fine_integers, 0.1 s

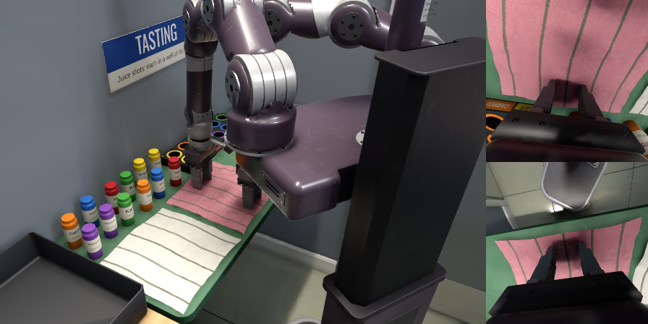R 268 80 17, 0 0 -100, -58 82 0, 44. L 414 173 17, 0 0 -100, -57 82 0, 44. Base. Camera -496 519 706, 74 -39 -54, -46 -89 2
26781,8023,1694,9525,-29895,51,4442,41354,17300,1678,-9468,29944,-38,4447,0,0,0

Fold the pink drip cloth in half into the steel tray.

26783,7936,1125,9523,-29887,-1,4441,41310,17337,1145,-9462,29930,-44,4447,12,-18,-1
